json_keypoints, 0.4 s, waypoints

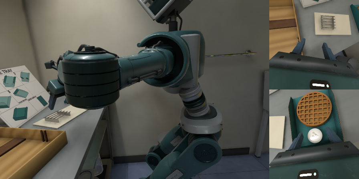R 570 -180 856, 58 11 -81, 18 -98 -1, 78. L 442 280 944, 60 -17 -79, -27 -96 0, 60. Base. Camera -39 760 1147, 31 -91 -26, -95 -31 -6
{"right": {"points": [500.7, -193.3, 952.8, 561.0, -131.3, 856.2, 579.0, -227.9, 855.4]}, "left": {"points": [370.0, 300.6, 1038.7, 430.8, 242.0, 944.6, 452.2, 318.8, 944.4]}, "base": [0.0, 0.0, 0.000]}

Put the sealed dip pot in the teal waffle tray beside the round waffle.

{"right": {"points": [473.9, -193.9, 1024.6, 533.7, -136.2, 925.0, 552.4, -232.5, 928.9]}, "left": {"points": [370.1, 300.6, 1038.6, 430.9, 242.0, 944.5, 452.2, 318.8, 944.3]}, "base": [0.1, 0.0, 0.000]}
